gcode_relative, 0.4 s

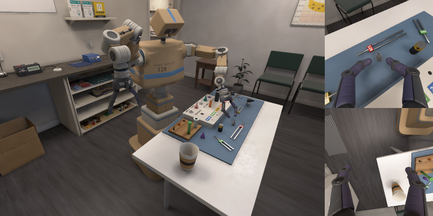R 418 -528 251, 0 0 -100, 0 100 0, 126, tips 0 -74 146, 0 74 147. L 620 109 68, 67 -19 -72, -27 -96 0, 33, tips 0 25 146, 0 -25 147. Base. Camera 1064 -828 634, -68 55 -49, 62 78 2

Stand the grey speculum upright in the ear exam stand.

T2 G91 G1 X1.4 Y-0.1 Z-1.9 A0.0 B-0.1 C0.2 S33.7
